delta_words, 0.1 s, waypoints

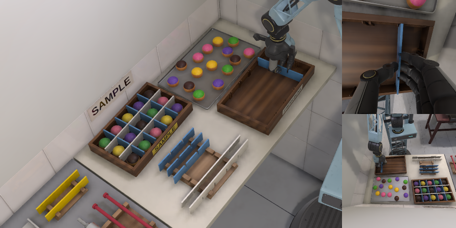R 248 1451 1394, 9 99 12, 59 -15 79, 0, tips 0 -12 175, 30 11 178, 0 11 178, -30 11 178. Base. Camera 1508, -10 77 63, 99 13 0

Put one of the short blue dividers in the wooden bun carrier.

R left 1 down 2 tipaway 0t500513494i500494498m500494498r500494498 B500500500
